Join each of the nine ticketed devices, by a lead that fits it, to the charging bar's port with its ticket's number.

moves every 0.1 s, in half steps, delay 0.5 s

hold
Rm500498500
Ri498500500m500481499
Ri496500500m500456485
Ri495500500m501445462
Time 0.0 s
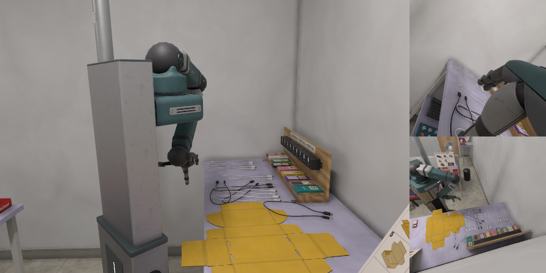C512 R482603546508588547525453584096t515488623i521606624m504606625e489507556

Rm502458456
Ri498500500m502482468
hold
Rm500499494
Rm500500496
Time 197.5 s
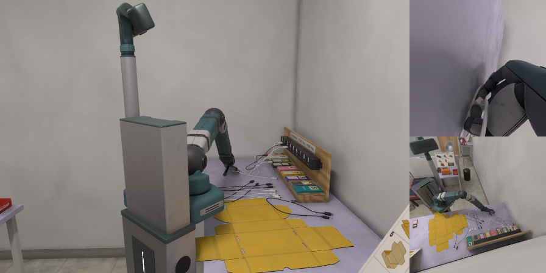C512 R547647672567564536453500588000t518536604i519558605m506544571e509548569

Rt499485503i497513501m500500505
Rt499485502i496512501m500500504
Rt500488502i498506501
Rt500492501i499501501m500500501
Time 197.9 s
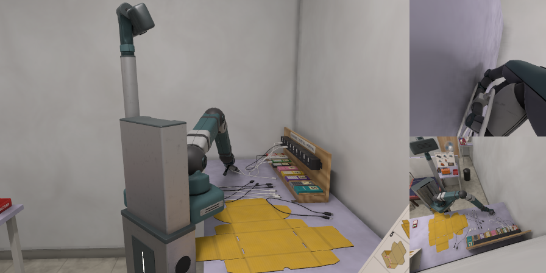C512 R547646672567564537453499588000t518539604i523558607m506544568e509547569

R500498500t500496500
R500484500t500506499i501495498m500500498
R502468501t501513497i502490496m500500497
R510454515t501518495i502487494m500500497
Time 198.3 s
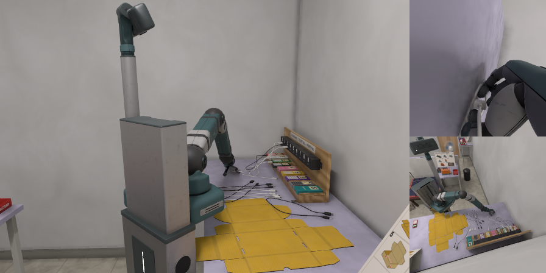C512 R547647672567564537453500588016t517526606i517570607m506544573e509548569

R519450527500502500500t500499501i499503502m500500501
R523458532
R519474527
R512490516m500500501
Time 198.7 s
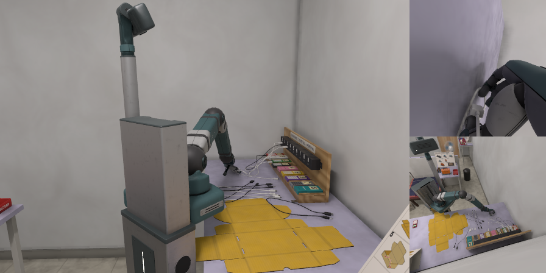C512 R547646672567564536453500588022t517520606i517570608m506544574e509547569

Ri500501500
R502498501t500499500
hold
hold
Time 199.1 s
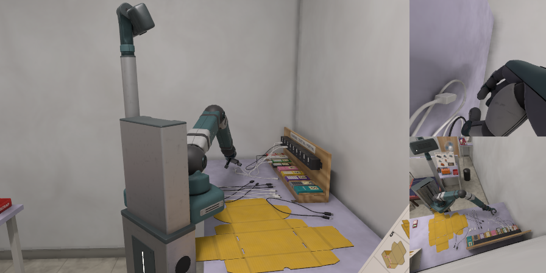C512 R550636676568564536453500588012t517528606i517567607m506543573e510544568

R503498495502506508500
R504492489506516522500
R505486482511524534500
R507484479514530540500
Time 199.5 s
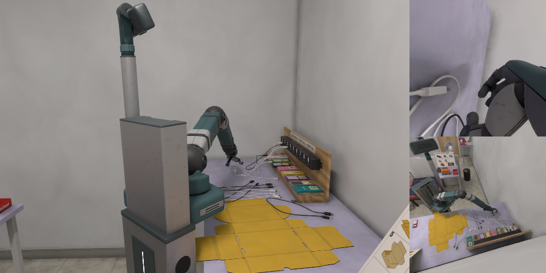C512 R552635679568564536454500589017t517524606i517570608m506543574e510545568

R509484475515532546500
R509484475515534546500
R508486474515534546500
R508486474515534546500
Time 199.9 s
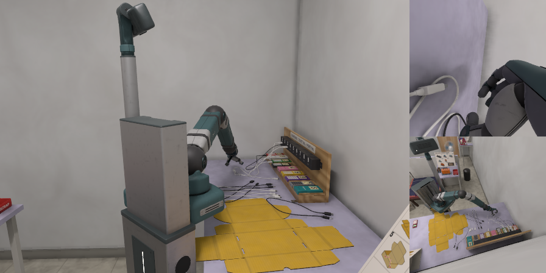C512 R552634677565568533459495591018t517524606i517570608m506543574e511544567

R508488477515534546500
R508492477516534544500
R508496474516534544500
R508500474516534544500
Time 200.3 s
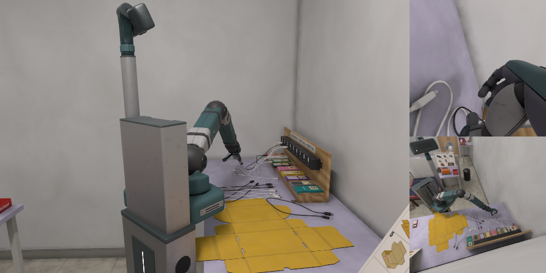C512 R553631672547583529486475596018t517524606i517570608m506543574e512539564

R507504476518534545500
R507506476518534545500
R506510473518534545500
R506514473518534545500
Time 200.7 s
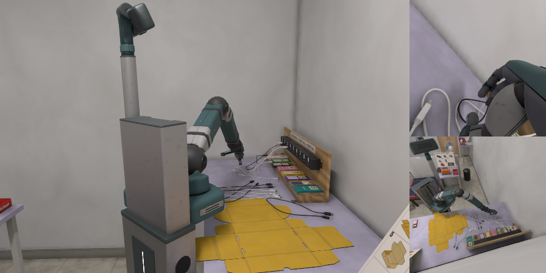C512 R554629667524592531520464591018t517524606i517570608m506543574e513534561

R505516475519534543500
R505518475519532543500
R505518475519532543500
R505518475519534543500
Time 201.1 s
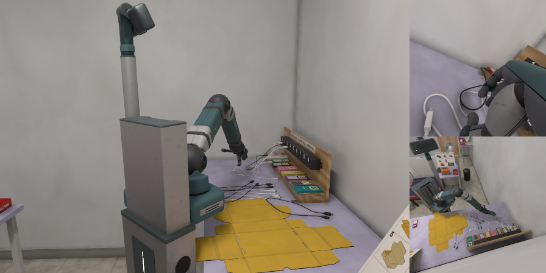C512 R554630662502592540554466577018t517524606i517570608m506543574e515531559

R506516478518530538500
R503514483514524531500
R502508489508514518500
hold
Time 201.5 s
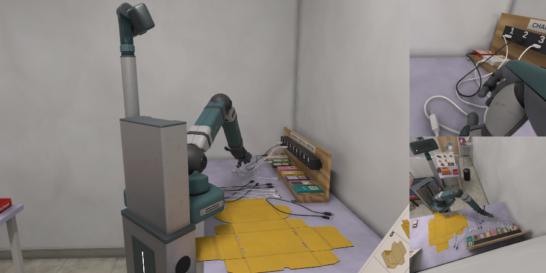C512 R554633657485583554580478556018t517524606i517570608m506543574e517531558

hold
R487504518500496500500
R471510539500494500500
R455514555500490500500
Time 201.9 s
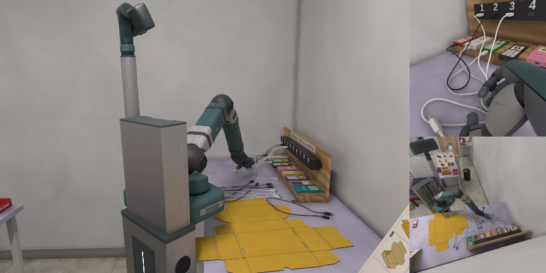C512 R555636653476569569594498535018t517524606i517570608m506543574e518532558

R447518560500488500500
R456530549500490500500
R471540530
R488542514503498499500
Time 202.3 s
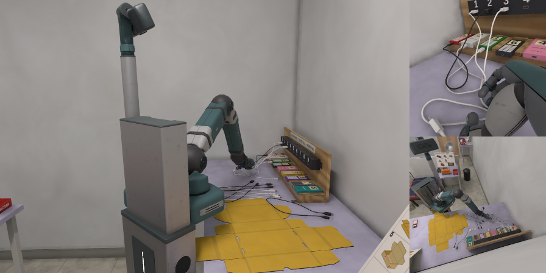C512 R554636654475567570594500534018t517524606i517570608m506543574e518533559

R495536504
R498522499500500500500
hold
hold
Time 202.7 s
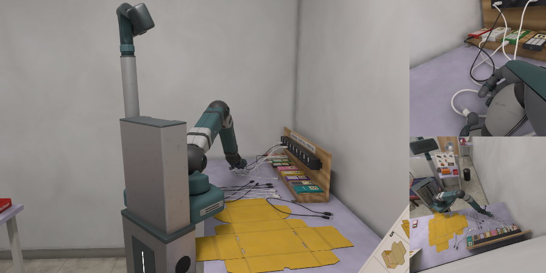C512 R544641666470567568591500541018t517524606i517570608m506543574e514540564

hold
Rt500505500i500495500
R500500500
Ri501495500
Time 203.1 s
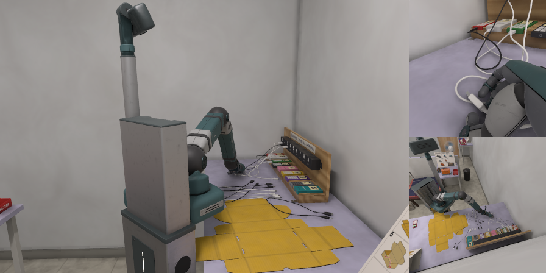C512 R542648668469567568591500542018t517524606i517570608m506543574e514546567

Ri501495500
Rt501501500i501495500
Rt500502500i500495500
R500498500t500503500i500495500
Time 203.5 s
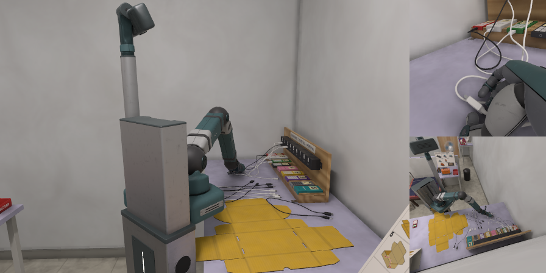C512 R542648668469567568591500542017t517525606i517569608m506543574e514546567

R499478497t500504500i500495500
R501454498498500499500t500504500i500495500
R505434503494496494500t500504500i500495500
R512430507486492488500t500502500i501495500
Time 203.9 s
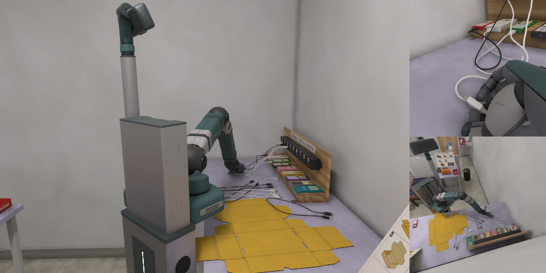C512 R542648668469567568591500542009t517529606i518562608m506543574e514546567

R523456508475482479500t501502498i501496497m500500499
R532488512465474473500t501509495i502491494m500500497
R539510513460470470500t502514493i503487492
R539516513461466471500m500500497
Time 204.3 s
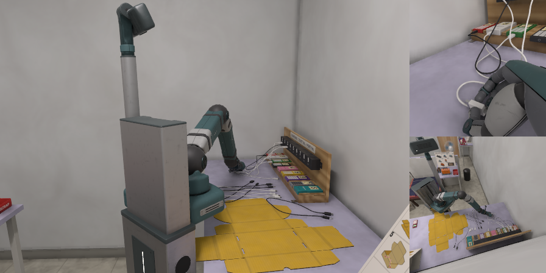C512 R542643667469567567591500542002t517533607i518557608m506543574e514542566

R525520509462464474500m500500497
R504526505466464478500i503487492m500500497
R470530496480472486500m500500497
R440530491492482493500
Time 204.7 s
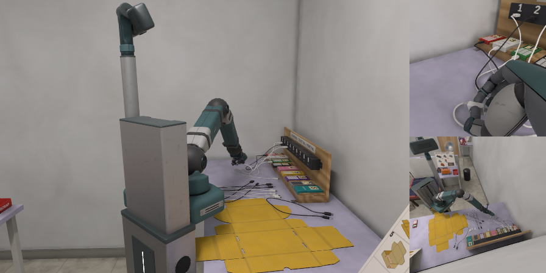C512 R547635668473582551585496553000t518534606i519554608m506543573e514537563

R427524486498488499500i503487491m500500497
R427520486500490500500
R431516488500490500500m500500497
R437518489498490499500
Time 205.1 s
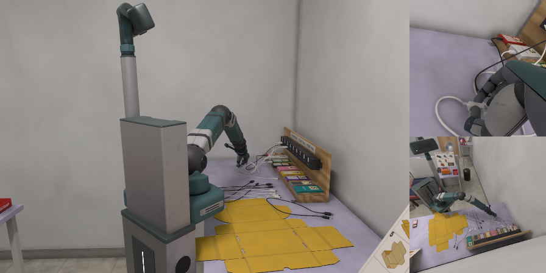C512 R552640669481596519567499574000t517534607i519554609m507544569e517545566

R462516494495484493500
R483516497491474483500m500501498
R495510501489464475500
R497506501487456470500
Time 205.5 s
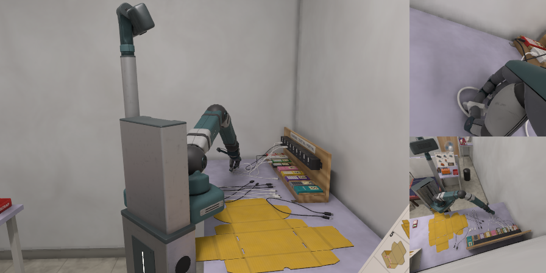C512 R539645667482597514558499581000t518534607i519554609m507544566e511543567

R500506500488452465500
R500506500490452465500
R500506500495452465500
R500506500498454464500
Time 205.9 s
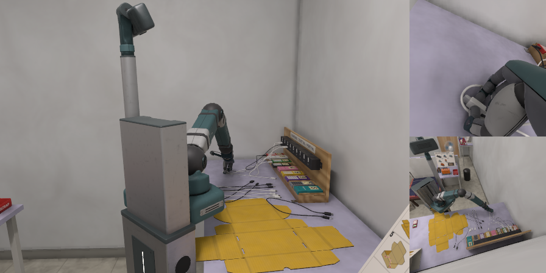C512 R530648665487599509547499588000t518534607i519554609m507544564e508542568

R500506500500460468500
R501506498501470475500
R503506499502482485500
hold
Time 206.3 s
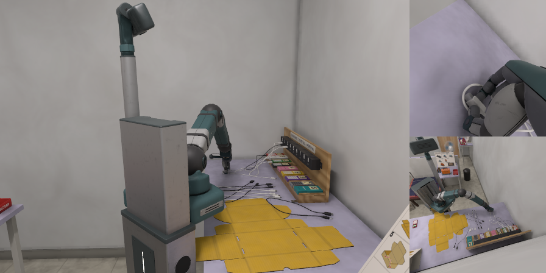C512 R531648665510600500514499599000t519534607i519554609m507545562e507543568

hold
hold
Rt500509495i502493494m500500502
Rt499499500i500505498m500499507
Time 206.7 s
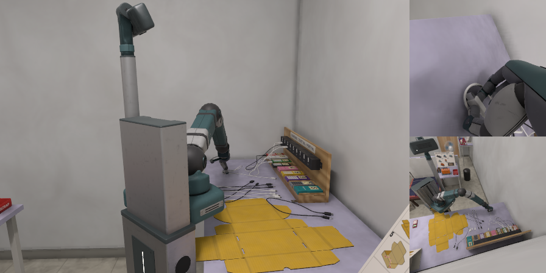C512 R531648666531595505485500599000t519534606i519554609m507545562e505542568

Rt498492499i498515499m500500508
R503506499t498490501i498516500m499501507
Rt498487503i498512500m499500506
Rt499489502i499506500
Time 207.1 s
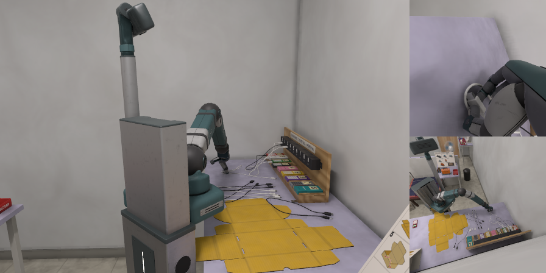C512 R531648666534594507482499598000t519534606i519554609m507545562e505542568

Rt499491502i499502500
R503502499i500500501
R503490499t500500501i500498500
R504476498t501507499i501493498m501500497
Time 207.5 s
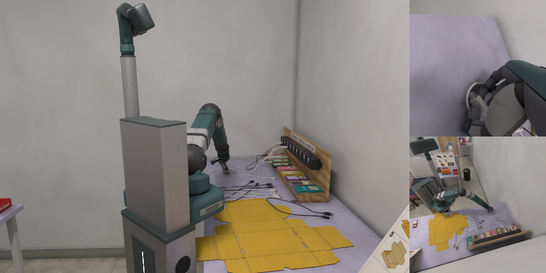C512 R531648666534594506482500598010t518530604i518566607m506544570e505542568

R507458500500500500500t501514496i502488495
R512448502t501513496i502489495m500500497
R516454504501500498500t500496501i499506502m500500502
R519468504
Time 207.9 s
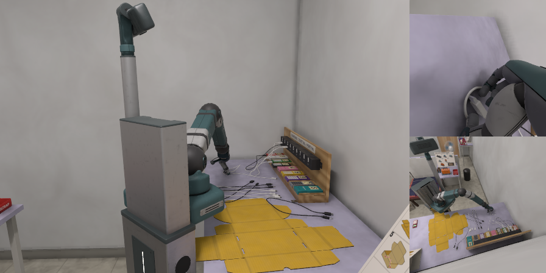C512 R531648666534594506482500598021t516522606i517571607m506544574e505542568

R512484502
R504496500500500500500
Rt500499501m500500501
hold
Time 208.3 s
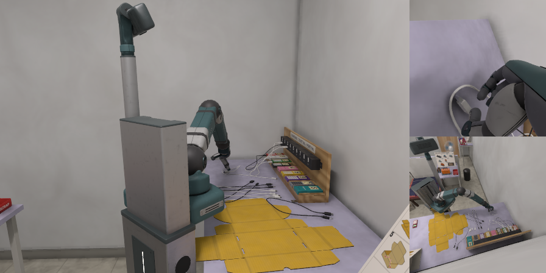C512 R533640666534594506483500598005t517532603i519560604m507544571e505537566

hold
R497500501504510509500
R495500501508522518500
R495500501512532528500
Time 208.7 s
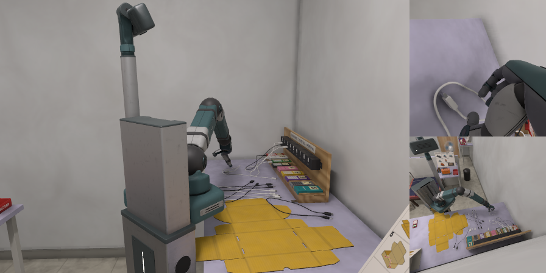C512 R535636666535593506483500599018t517524606i517570607m506544574e506536565

R492502502516538532500
R490502501519542536500
R490502501518542538500
R492502502518540538500
R492502502518540538500
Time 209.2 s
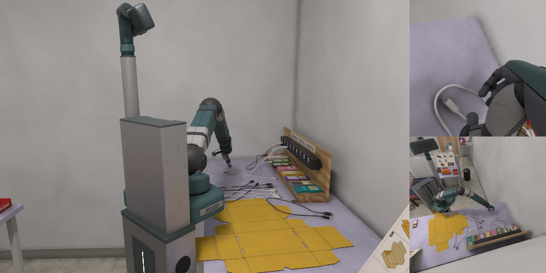C512 R534636666529595506491496599018t517524607i517570607m506544574e506536565

R490502501518538538500
R489502503518538538500
R489504503518538540500
R490504501518538540500
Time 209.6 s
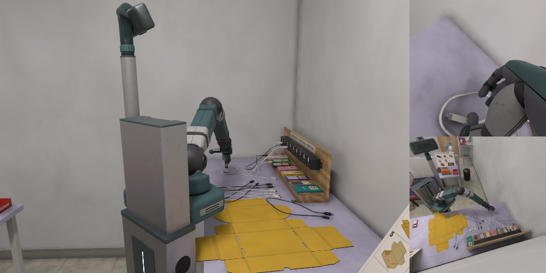C512 R531637667507599513523486596018t517524607i517570607m506544574e506535564

R488502500518536540500
R487504502518534540500
R491518504514526531500
R494530503509516521500
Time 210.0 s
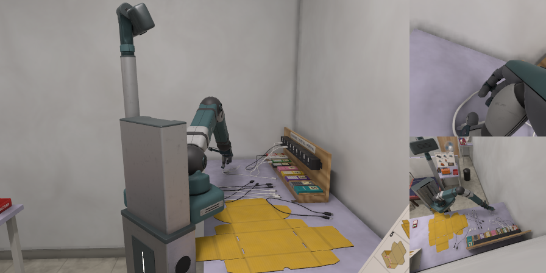C512 R529637668485595528554485583018t517524607i517570607m506544574e506535564

R495536504505508512500
R498536503
R499536502
R499532502
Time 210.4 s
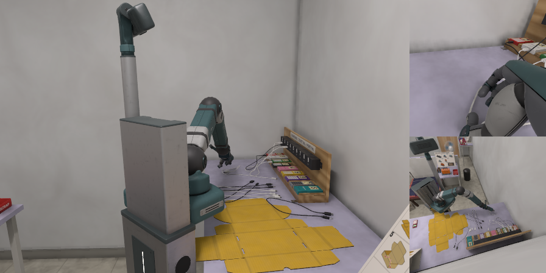C512 R525637669468582547577495563018t517524607i517570607m506544574e506535565

R499520502
hold
hold
Rt500505500i500495500
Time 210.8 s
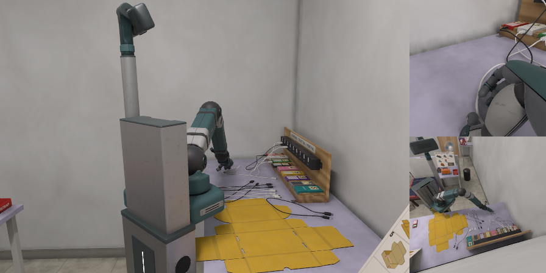C512 R524644670463577553582500557018t517524607i517570607m506544574e506541567

R501502498
hold
Ri500495500
hold
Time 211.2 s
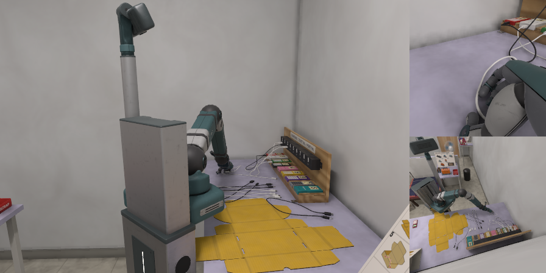C512 R524648671463577553582500557018t517524607i517570607m506544574e506544569

Rt500502500i500495500
Rt500503500i500495500
R498498499i500495500
Rt500503500i500495500
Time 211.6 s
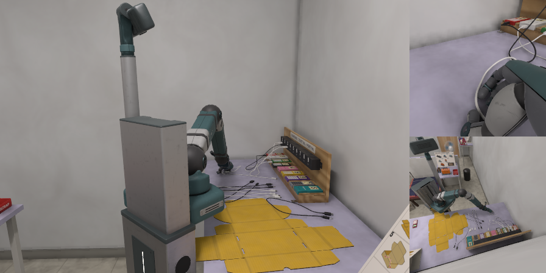C512 R524648671463577553582500557012t517528607i517566608m507544574e506544569

R498498499t500503500i500495500
Rt500504500i500495500
Ri501495500
Rt500504499i501494499
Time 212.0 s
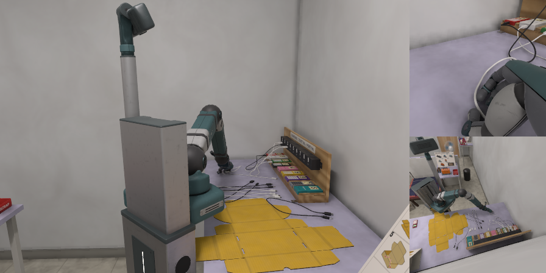C512 R524648671463577553582500557007t517530607i518561608m507544574e506544569

Rt500504499i501494498
Ri501494498
Rt501504500
Rt501503498i501496497
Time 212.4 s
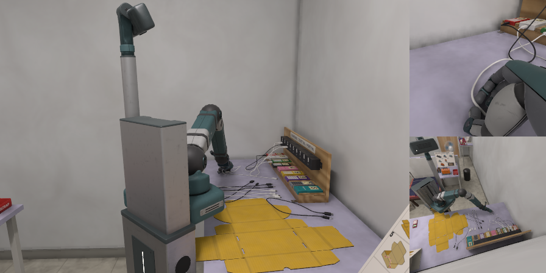C512 R524648671463577553582500557001t517534607i519556608m507544574e506543568

R500498500t502512493i502489491m500500497
R500490500t503518488i504483486
R503480499t503520487i504481485m500500497
R505460499t503519488i504482486m500500497
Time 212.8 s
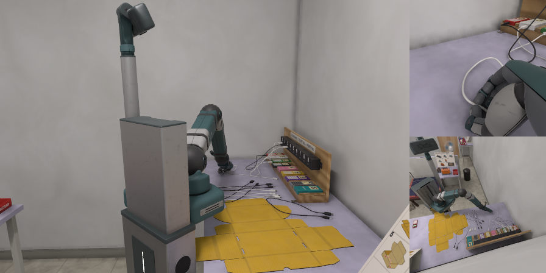C512 R524648671463577553582500557000t517536607i519551609m507544574e506543568

R509442501m500500497
R512428500500502500500m500500497
R513420498m500500497
R513416498m500500497
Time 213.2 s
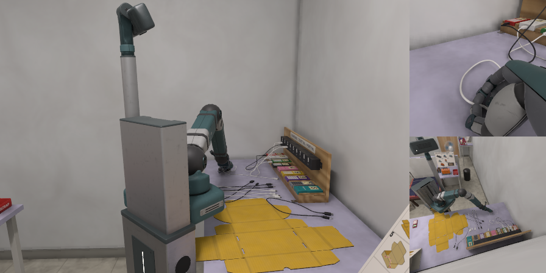C512 R524647671463577553582500557000t518538606i520550607m507544572e506543568

R514418499498502499500m500500497
R516418500m500500497
R518416501498502499500m500500497
R519416499m500501498
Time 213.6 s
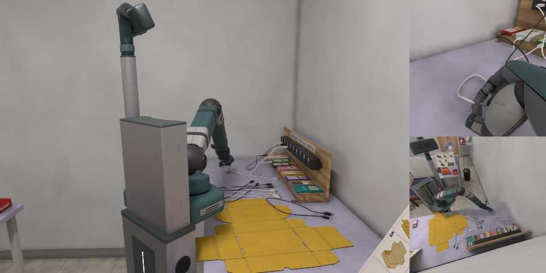C512 R526636671464577553583500556000t518538605i520549607m507544569e506535565

R522418499497500498500
R523418500497500498500m500501499
R522418501497500498500
R523420500497500498500
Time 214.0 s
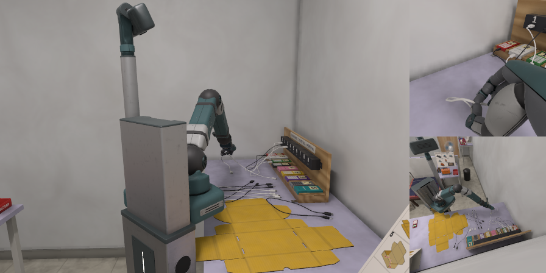C512 R529618671465577553583500555000t518538605i520549607m507544565e505525558

R524420498495500497500
R526418499
R523418500497500498500
R523420500497500498500
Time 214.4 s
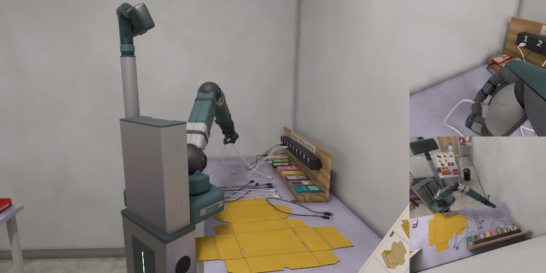C512 R533600670466579552584500554000t518538605i520549607m507545563e505517552

R523422500497500498500
R522432499497500498500
R515450497
R509472501498500499500
